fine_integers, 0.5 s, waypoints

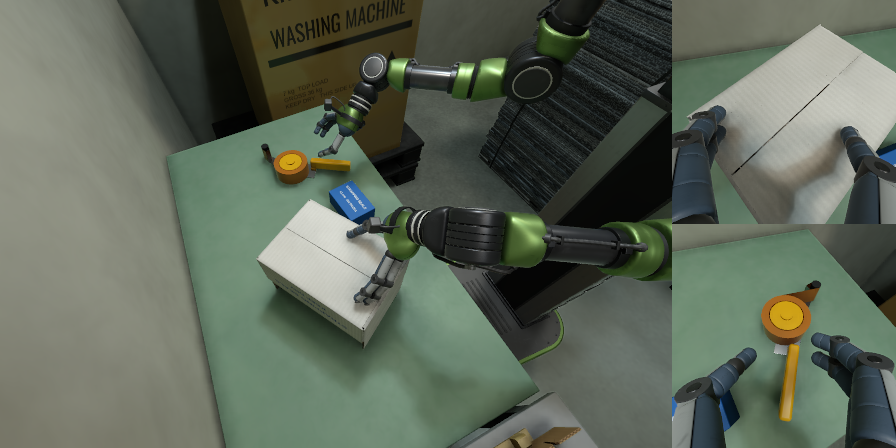R 522 -485 943, 63 -31 -71, -30 -94 15, 60, tips 0 -39 145, 12 38 146, -12 38 146. L 591 -57 1010, 67 -12 -73, -23 -97 -5, 126, tips 0 73 145, 12 -71 147, -12 -72 146. Base. Camera 700 182 1553, -16 -53 -84, -93 36 -5
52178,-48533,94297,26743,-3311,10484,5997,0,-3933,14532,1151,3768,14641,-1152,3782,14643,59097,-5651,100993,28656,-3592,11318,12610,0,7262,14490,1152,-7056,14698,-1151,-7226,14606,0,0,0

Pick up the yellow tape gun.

51389,-50587,92897,27561,-7369,8740,6098,0,-3920,14490,1151,3801,14643,-1151,3814,14644,59174,-5384,99997,28784,-3653,11156,11197,0,6660,14799,1151,-7092,14686,-1151,-6524,14905,5,-19,-1
